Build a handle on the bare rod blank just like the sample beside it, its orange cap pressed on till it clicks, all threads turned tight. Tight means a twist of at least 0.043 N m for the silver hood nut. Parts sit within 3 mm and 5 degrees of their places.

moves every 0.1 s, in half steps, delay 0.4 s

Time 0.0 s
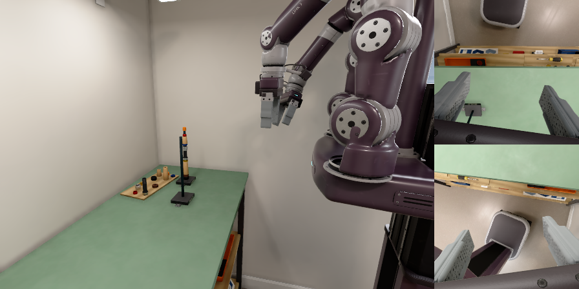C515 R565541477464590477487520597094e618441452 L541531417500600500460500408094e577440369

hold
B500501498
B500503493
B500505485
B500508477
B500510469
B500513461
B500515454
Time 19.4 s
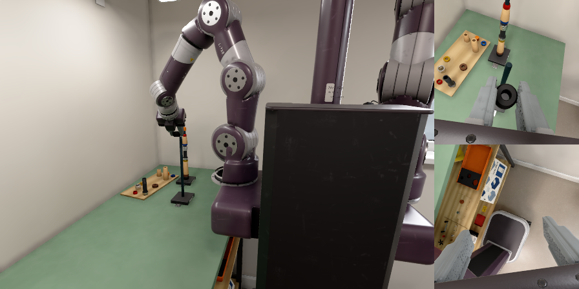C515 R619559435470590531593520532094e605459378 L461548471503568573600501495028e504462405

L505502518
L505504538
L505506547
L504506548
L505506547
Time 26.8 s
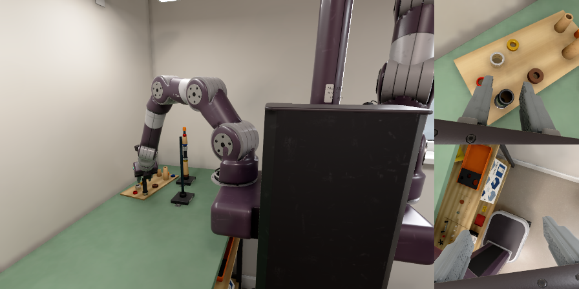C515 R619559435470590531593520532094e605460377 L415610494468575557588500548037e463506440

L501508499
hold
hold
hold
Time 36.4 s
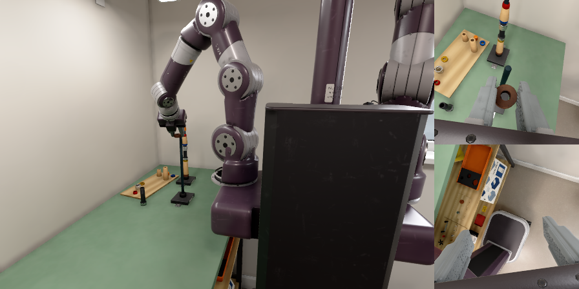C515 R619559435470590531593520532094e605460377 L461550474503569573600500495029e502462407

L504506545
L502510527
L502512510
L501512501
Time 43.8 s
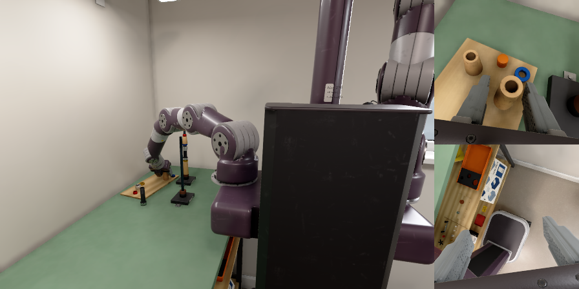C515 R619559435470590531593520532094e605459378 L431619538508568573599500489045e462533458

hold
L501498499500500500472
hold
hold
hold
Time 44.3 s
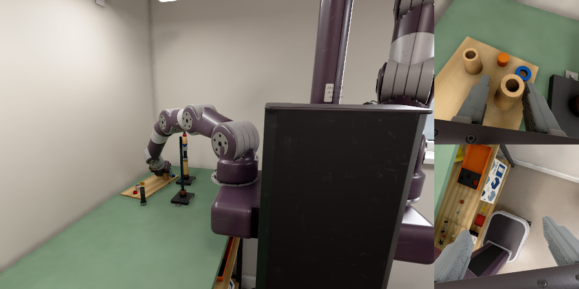C515 R619559435470590531593520532094e605459378 L431619538508568573599500489045e462534458

hold
hold
hold
hold
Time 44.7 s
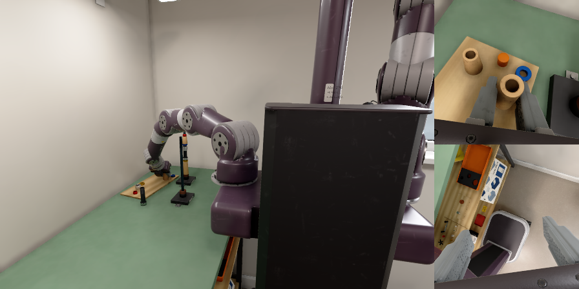C515 R619559435470590531593520532094e605459378 L431620538508568573599500489027e462534458

L503496497
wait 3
L501466496
L504436490
L509416467
L519414440
L523414422
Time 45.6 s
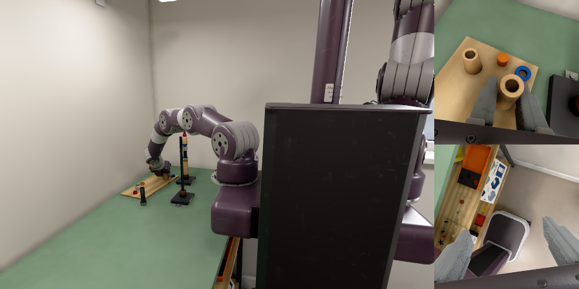C515 R619559435470590531593520532094e605459378 L431619538508568573599500489027e462534458

L524420415
L522424413499500499500
L522424413
L522424413
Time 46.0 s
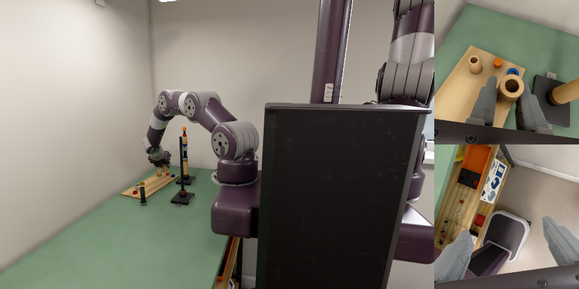C515 R619559435470590531593520532094e605459378 L433603529507567574600501490027e463517454

L522422413499500499500
L521422415
L522422416499500499500
L524422417499500499500
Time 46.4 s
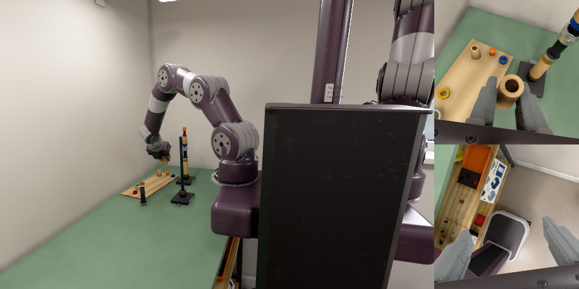C515 R619559435470590531593520532094e605459378 L437587512506567574600501491027e467497442

L527420417499500499500
L535422420499498499500
L547426423
L558432428499498499500
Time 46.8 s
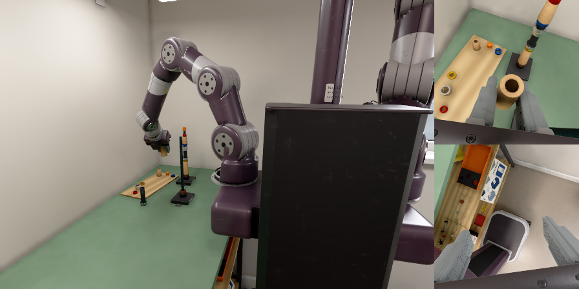C515 R619559435470590531593520532094e605459377 L441571494505568574600501492027e475481428

L565438435
Re500502500 L561452448e578466456
L552468464e559476468
L528484482500500500500e532488484
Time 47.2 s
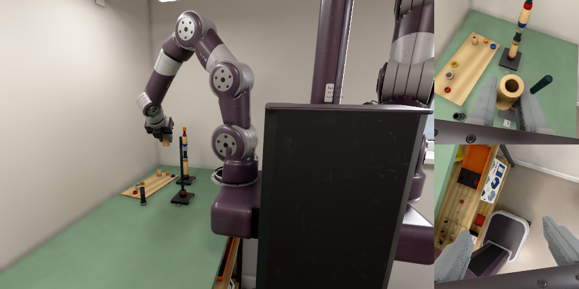C515 R619559435470590531593520532094e605459377 L449555477504567574600501494027e488468414

L508494494500500500500e511496494
Le501498499
hold
hold
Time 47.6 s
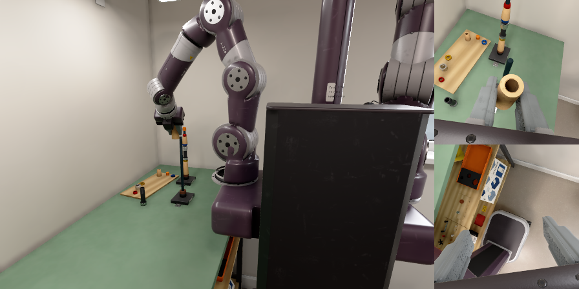C515 R619559435470590531593520532094e605460377 L461546468503568574600501495027e505462404

hold
hold
L501500501
hold
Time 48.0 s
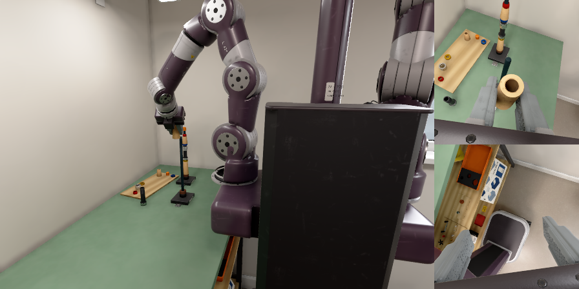C515 R619559435470590531593520532094e606459378 L461546467503568573600501495027e506461403

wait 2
L502500521
L502500544
L504502554
L502502555
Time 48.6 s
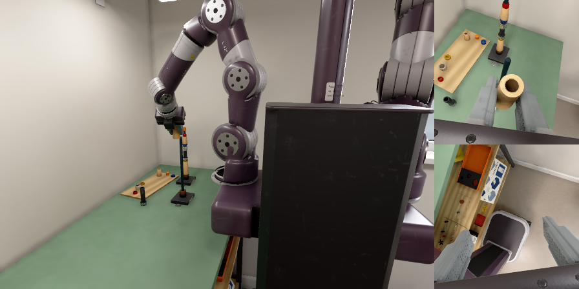C515 R619559435470590531593520532094e606459378 L461546468503568574600501495027e506461403

L502502555
L504502554
L504506537
L502512518
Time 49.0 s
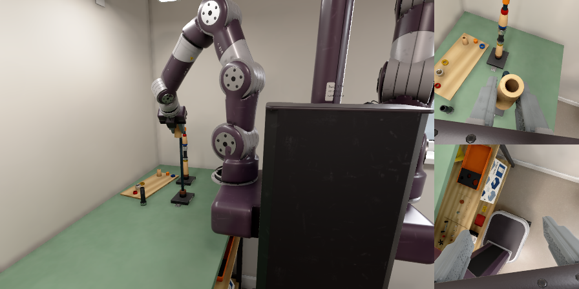C515 R619559435470590531593520532094e605459378 L462547476503568573600500495027e504461406

L502514507
L501512501
hold
hold
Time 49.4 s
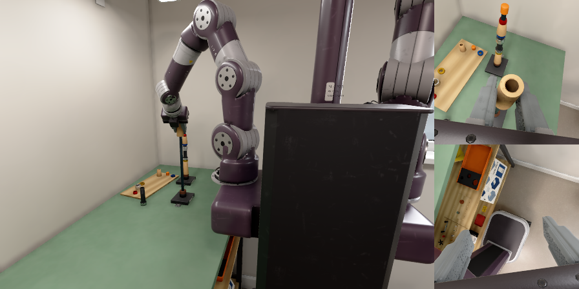C515 R619559435470590531593520532094e605459378 L462548486503568573600500495027e500463411

hold
L501526499
L500554500
Re500502500 L500576500e455526538
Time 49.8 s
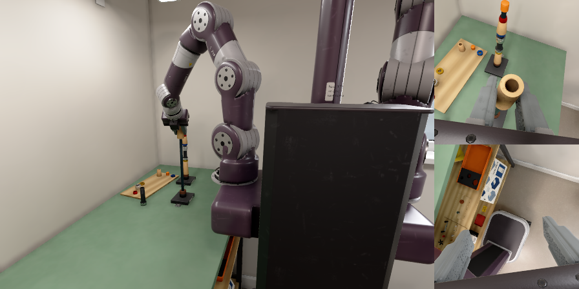C515 R619559435470590531593520532094e606459378 L462550486503568574600500495027e499464412

L500588500
L500594500
L500592500
L500592500
L500594500
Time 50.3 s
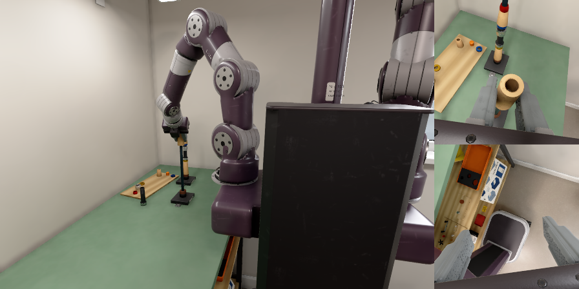C515 R619559435470590531593520532094e605459378 L462560486504568574600500495027e493467417

L500594500
L499590499
L499584499
L500576497e464566529
